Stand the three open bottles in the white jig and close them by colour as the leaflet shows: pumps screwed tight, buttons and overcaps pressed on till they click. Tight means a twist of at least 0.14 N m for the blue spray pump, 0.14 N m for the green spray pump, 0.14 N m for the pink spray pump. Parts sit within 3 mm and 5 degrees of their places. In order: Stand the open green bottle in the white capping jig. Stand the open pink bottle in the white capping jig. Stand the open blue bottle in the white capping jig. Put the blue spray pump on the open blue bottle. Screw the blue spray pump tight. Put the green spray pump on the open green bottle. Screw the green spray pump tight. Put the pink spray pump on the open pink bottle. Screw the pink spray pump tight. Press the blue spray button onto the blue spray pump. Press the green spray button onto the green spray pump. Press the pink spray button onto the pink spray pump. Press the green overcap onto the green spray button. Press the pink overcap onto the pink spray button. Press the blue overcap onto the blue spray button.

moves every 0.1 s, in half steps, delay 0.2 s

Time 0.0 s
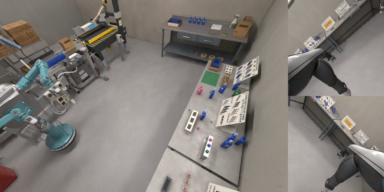C550 R215765391500600500589500455096t515488623i521606624m504606625e142721350 L240753478500600500411500545096t515512623i521394624m504394625e182694552

hold
R500494500e498488500 L500494500e498490498
R500478500e496462501 L500478500e495468495
R498460500e493442505 L498462500e491450495
R498452502e493438505 L498452502e491444495
R500454500e493440507 L500454502e493446495
R502464500e493446505 L502464498e497450494
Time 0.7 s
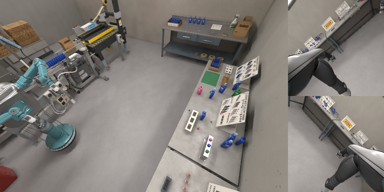C550 R215759391500600500589500454096t515488623i521606624m504606625e141714351 L240748478500600500411500545096t515512623i521394624m504394625e181688551

R502480498e495460505 L502480498e501460494
Re498480502 Le503480496
hold
hold
L500500500
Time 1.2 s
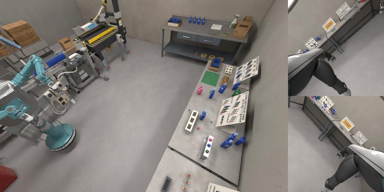C550 R215753391500600500589500454096t515488623i521606624m504606625e140703352 L240741478500600500411500545096t515512623i521394624m504394625e180677549

hold
R500500502
R499502506506500501500
R498506514514502502500
R497510524524504501500e497508494
R498512534534506502500e497508494
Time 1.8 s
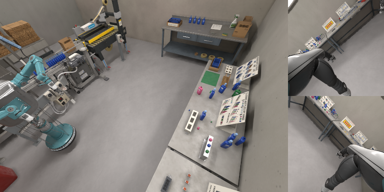C550 R215753392500600501589501455096t515488623i521606624m504606625e140703352 L240741478500600500411500545096t515512623i521394624m504394625e180677550

R496512544544510504500e495510491
R495508554554514505500e493512489
R494500562564518506500e490516485
R497490566574522508500e488522482
R501478569581528511500e490524485
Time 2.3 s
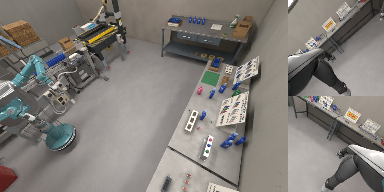C550 R214756403498594535585520451096t515488623i521606624m504606625e139706350 L240741478500600500411500545096t515512623i521394624m504394625e180677550

R506460565591534516500e486526482
R513442554600538521500e482528480
R524426535606544524500e479530477
R535412511613552529500e479530477
R545406480619556534500e475538477
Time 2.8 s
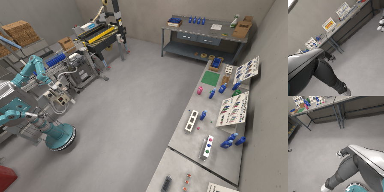C550 R215748421505551586569560460096t515488623i521606624m504606625e136712346 L240741478500600500411500545096t515512623i521394624m504394625e180677550

R556406443624560538500e477536479
R561416405628562543500e473534478
R564436367631564543500e471534478
R558460334633566544500
R545490310633568546500
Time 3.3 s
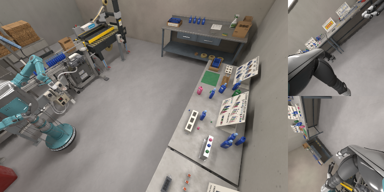C550 R230719413557455569535589529096t515488623i521606624m504606625e130720340 L240741478500600500411500545096t515512623i521394624m504394625e180677550

R526518298633568544500
R504546297630568539500
R481570308625568534500
R462582328617566533500e462510479
R446584354605562530500
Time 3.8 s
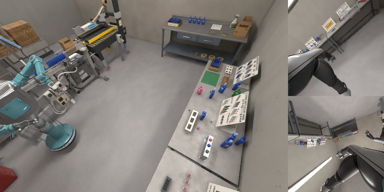C550 R241717365587462470544535583096t515488623i521606624m504606625e121727334 L240741478500600500411500545096t515512623i521394624m504394625e180677550

R437574383591556528500
R432564406579550528500e470498484
R428550420569544529500e470492484
R422540429563538528500e470492484
R419528437557534528500e468492486
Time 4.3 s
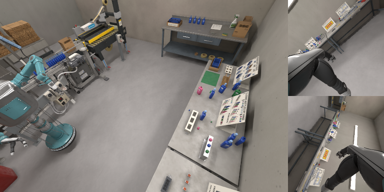C550 R226742321550547427586481546096t515488623i521606624m504606625e111729329 L240741478500600500411500545096t515512623i521394624m504394625e180677550

R416520449553528525500e468492486
R419510459552522521500e466490485
R423504470548518518500e465494487
R430496481544512516500
R439492492541508513500
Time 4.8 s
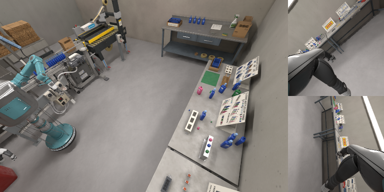C550 R203751307515587454599488511096t515488623i521606624m504606625e102727325 L240741478500600500411500545096t515512623i521394624m504394625e180677550

R446486497535506511500
R451484502531502508500
R459484503528500506500
R467486502522500505500
R477488503516500502500
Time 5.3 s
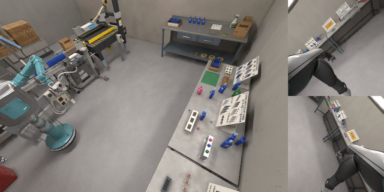C550 R186749306502599486600498501096t515488623i521606624m504606625e095724322 L240741478500600500411500545096t515512623i521394624m504394625e180677550

R483490504510500501500
R490494503506500501500
hold
hold
hold
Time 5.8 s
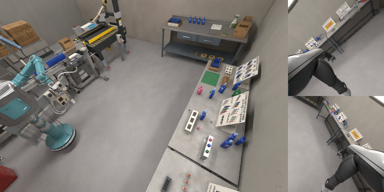C550 R180746307500600500600500501096t515488623i521606624m504606625e092723321 L240741478500600500411500545096t515512623i521394624m504394625e180677550

B501500500
B504501501
B509503502
B513505503
B517506504
